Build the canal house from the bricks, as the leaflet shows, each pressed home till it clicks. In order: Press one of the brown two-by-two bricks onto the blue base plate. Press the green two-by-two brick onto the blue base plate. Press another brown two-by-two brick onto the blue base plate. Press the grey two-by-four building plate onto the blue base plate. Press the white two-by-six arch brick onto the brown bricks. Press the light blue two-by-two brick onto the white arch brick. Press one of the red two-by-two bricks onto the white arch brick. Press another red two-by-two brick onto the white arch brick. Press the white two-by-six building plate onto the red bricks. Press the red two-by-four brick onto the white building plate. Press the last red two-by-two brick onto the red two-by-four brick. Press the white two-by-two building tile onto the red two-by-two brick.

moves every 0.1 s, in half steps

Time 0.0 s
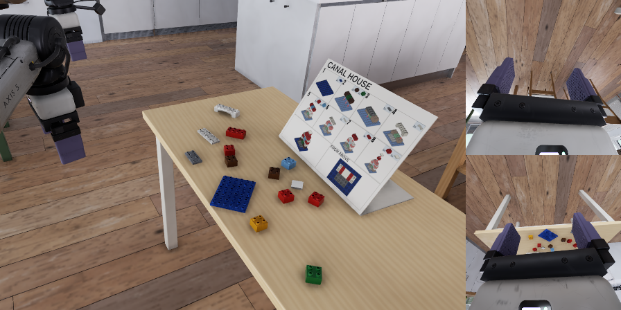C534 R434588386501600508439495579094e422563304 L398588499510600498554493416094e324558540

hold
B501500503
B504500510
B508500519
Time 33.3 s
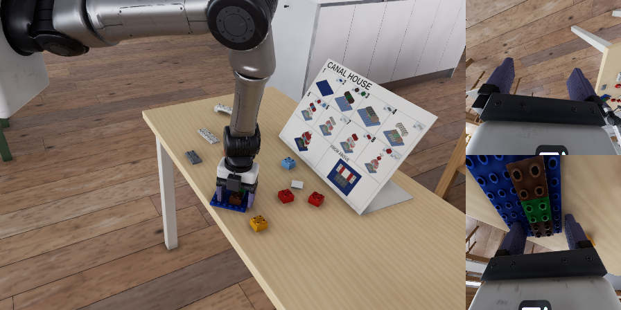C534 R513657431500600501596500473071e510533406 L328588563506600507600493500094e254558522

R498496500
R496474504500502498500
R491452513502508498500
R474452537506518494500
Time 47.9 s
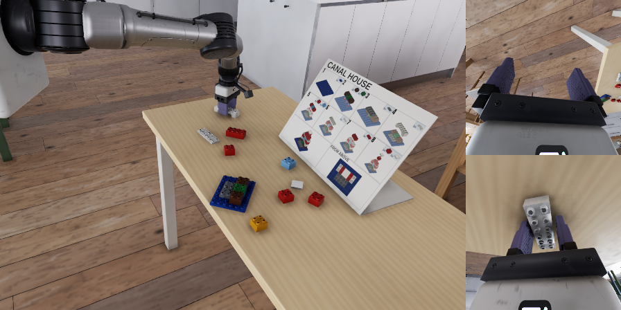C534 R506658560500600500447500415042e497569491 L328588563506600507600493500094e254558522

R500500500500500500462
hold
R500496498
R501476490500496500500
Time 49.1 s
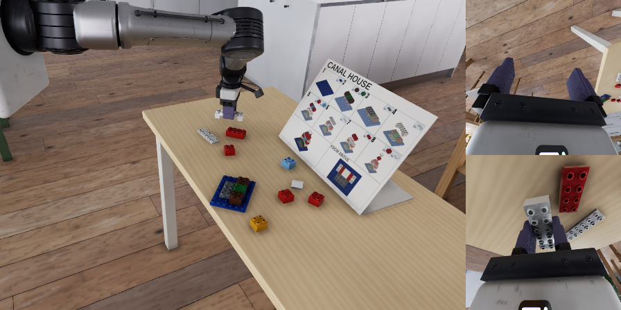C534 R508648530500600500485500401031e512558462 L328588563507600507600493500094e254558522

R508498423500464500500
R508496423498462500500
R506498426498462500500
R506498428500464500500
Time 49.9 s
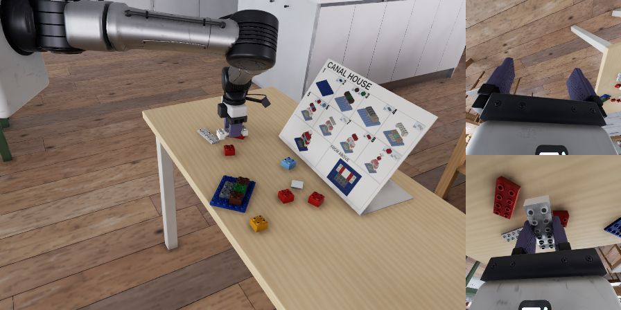C534 R511647499500600501539501408031e516554432 L328588563507600507600493500094e254558522

R508498427498462500500e492494432
R506498428500462500500e492492432
R506498428500464500500e490486434
R508498425498464500500e486488433
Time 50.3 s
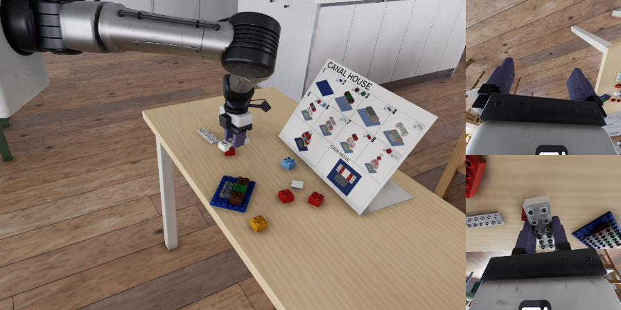C534 R512647483500600500563500422031e514552418 L328588563507600507600493500094e254558522

R508496425500464500500e484486431
R508496421500464500500e480484433
R508498419500464500500e479480437
R508498417500462500500e474478433
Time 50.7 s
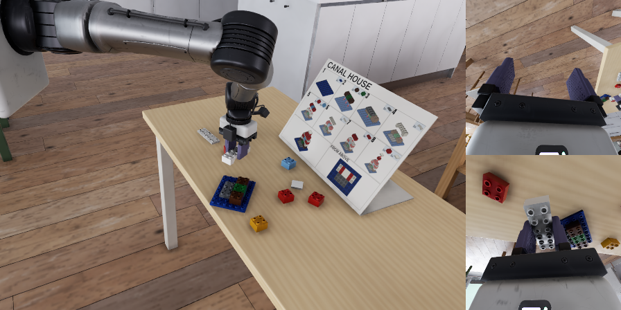C534 R513646467500600500581500441031e510548403 L328588563507600507600493500094e254558522

R508498415500464500500
R508498415498466500500
R508498421498470500500
R506504434500474500500e478478459
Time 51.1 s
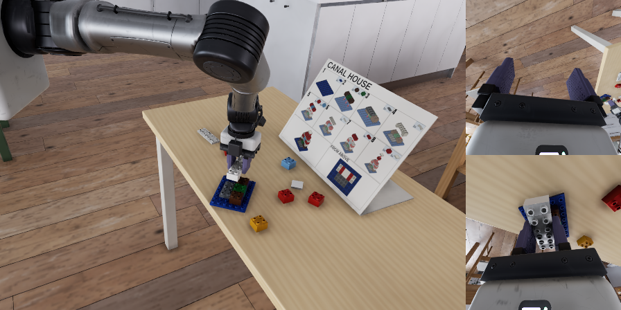C534 R515646449500600500593500464031e505542392 L328588563507600507600493500094e254559522

R505508444500480500500e482488469
R504514460500488500500e489498481
R503518476e496504492
R501512490e500504500
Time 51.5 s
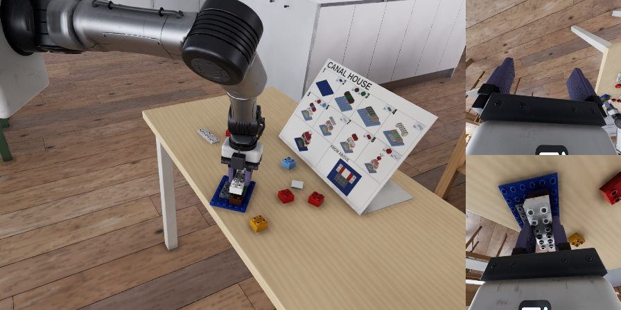C534 R516648440500600500596500473031e502541387 L328588563506600507600493500094e254559522

Re502498504
hold
hold
hold
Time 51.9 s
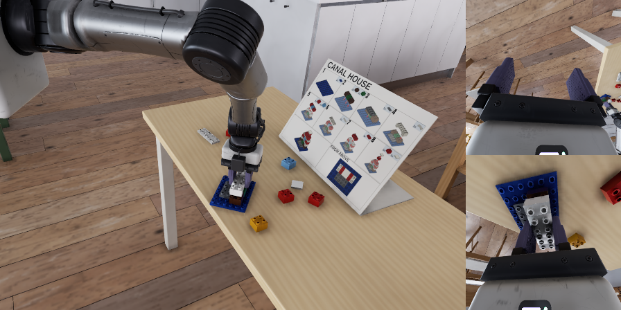C534 R516649440500600500596500473031e502541388 L328588563506600507600493500094e254558522

hold
R500500500500498500500
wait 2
R500502502
R500504502
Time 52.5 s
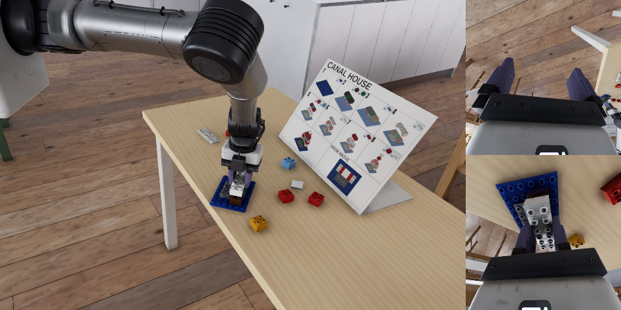C534 R516649440500600500597500474031e502541388 L328588563506600507600493500094e254558522

R500506502
R500506500
R500506500
R500506500
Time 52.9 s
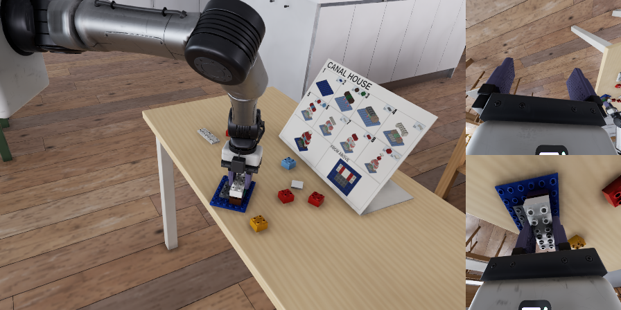C534 R516650440500600500597500474031e503542389 L328588563506600507600493500094e254558522

R500508500
R500508500
R500508500
R498510500
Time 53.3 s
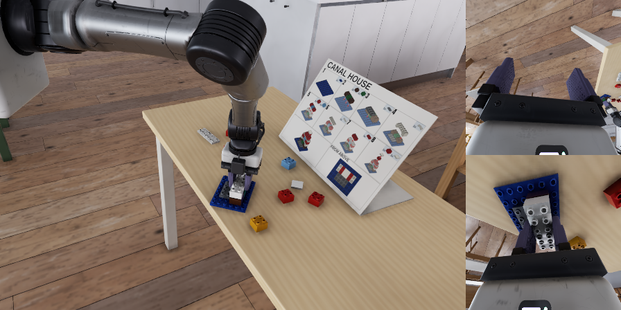C534 R516651440500600500597500474031e503542389 L328588563507600507600493500094e254558522

R498512500
R498514500
hold
hold
R498506500
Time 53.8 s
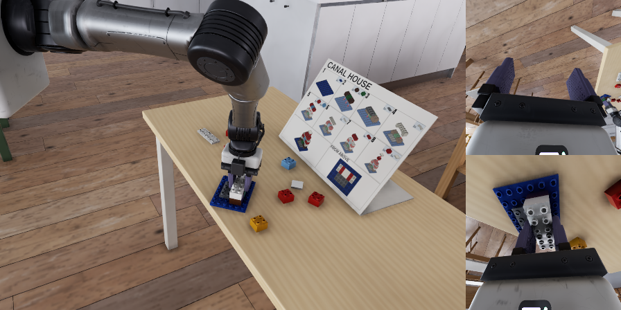C534 R516652440500600500597500474031e504542390 L328588563507600507600493500094e254558522

R500502500
hold
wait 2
R500502500500500500515
hold
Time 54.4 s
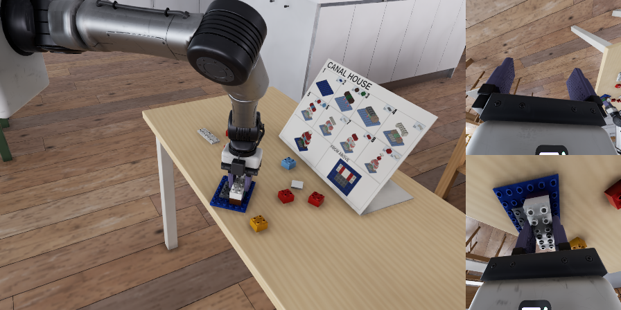C534 R516652440500600500597500474031e504542390 L328588563506600507600493500094e254558522

hold
hold
hold
hold
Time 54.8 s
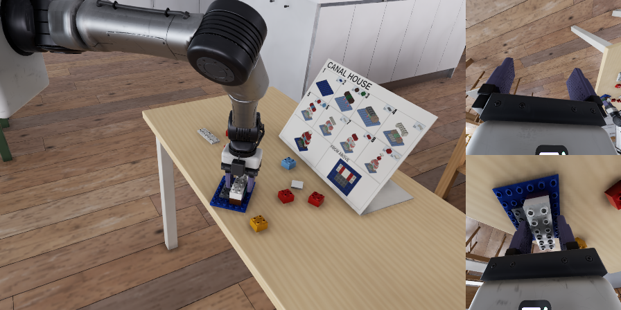C534 R516652440500600500597500474046e504542390 L328588563506600507600493500094e254558522

R500494500
R504472504500502498500e489492483
R511452513502506496500e485486477
R532452534505516490500e491496486
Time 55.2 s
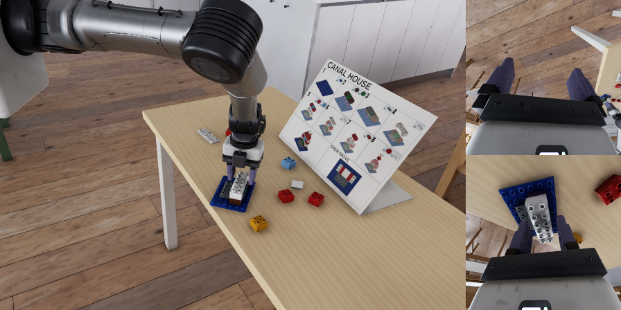C534 R517645442503600501596498471046e502541387 L328588563506600507600493500094e254558522

R553466555507526484500
R564484565509530479500
R561498563511530479500
R559506559513530479500
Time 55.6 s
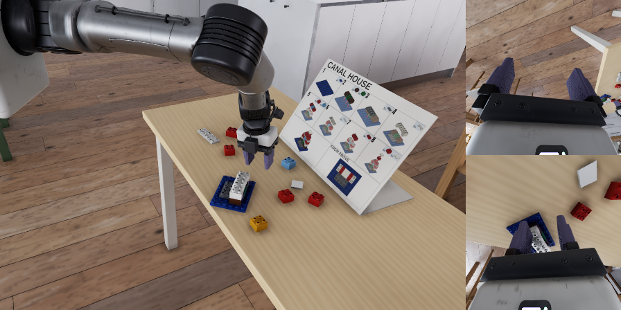C534 R530643455517598506586488450046e504544391 L328588563506600507600493500094e254558522

R557508559513530479500e520534535
R557508561513530481500e520536537
R557510561515528481500
R557512559515526483500
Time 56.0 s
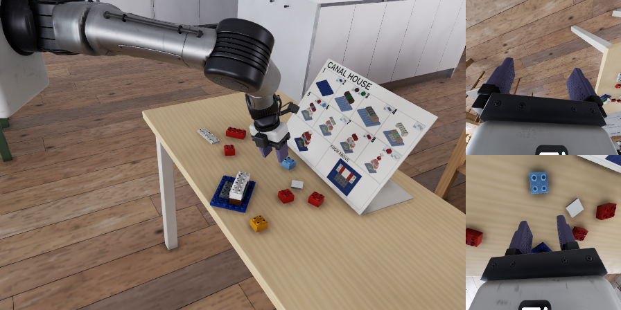C534 R543645467533594510571483432046e509551400 L328588563506600507600494500094e254558522

R553514553515522485500
R540520542511518487500
R528524529508512492500
R513518513
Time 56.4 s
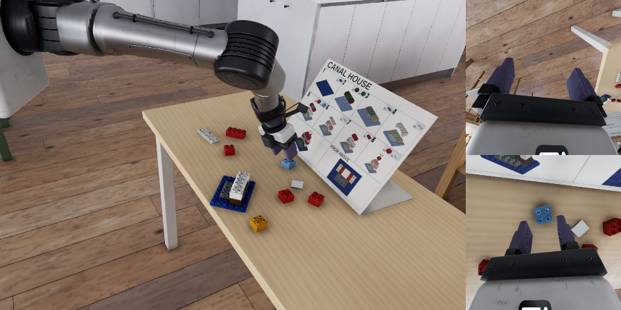C534 R551649476541591512561483423046e512554410 L328588563506600507600494500094e254558522

hold
hold
hold
hold
R504506500497500510500
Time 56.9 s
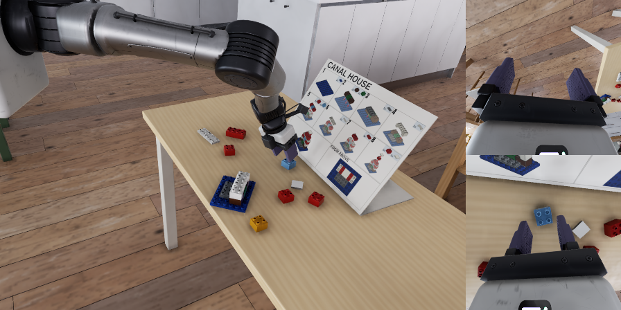C534 R551649476541590512561483423046e513554411 L328588563506600507600493500094e254558522

R508512500493500522500
R510514501492500530500
R508512504490500533500
R506512502490500533500
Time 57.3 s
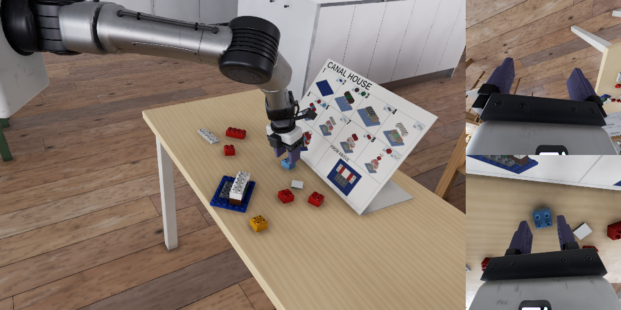C534 R553652476522597507564491423046e514554417 L328588563506600507600493500094e254558522

R506514502490500533500e509500550
R506516502492500528500e509500556
R504516504493500522500e505504550
R502520502e504506536
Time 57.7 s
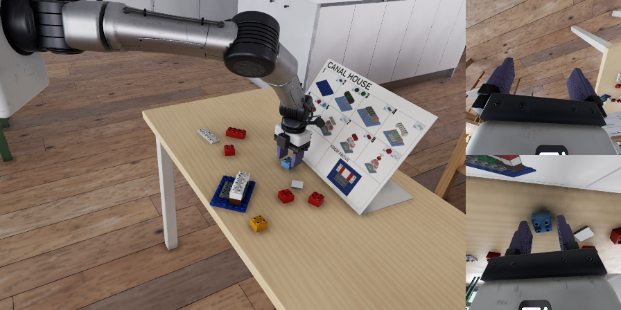C534 R554655476503600501565499424046e516554428 L328588563506600507600493500094e254558522

R500522500
R500516500
hold
hold
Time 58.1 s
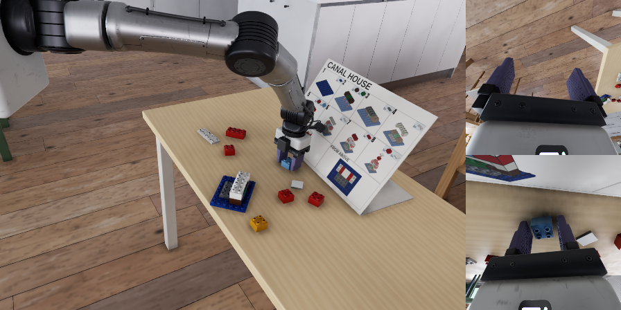C534 R554658476500600500565500424046e516555431 L328588563506600507600494500094e254558522

R500500498
hold
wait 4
R498502500500500502460
R498502500500500502460
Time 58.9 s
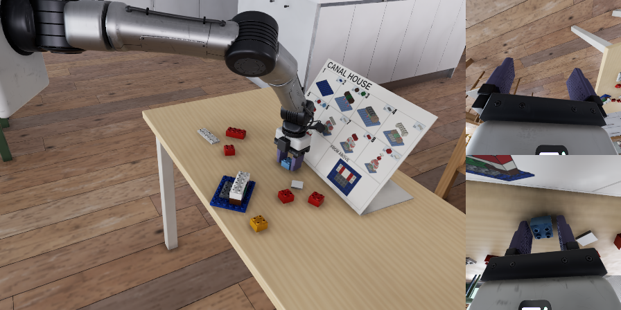C534 R554658476500600500565500424046e516555431 L328588563506600507600493500094e254558522

R500500500500500500460
hold
hold
R500500500500500500463
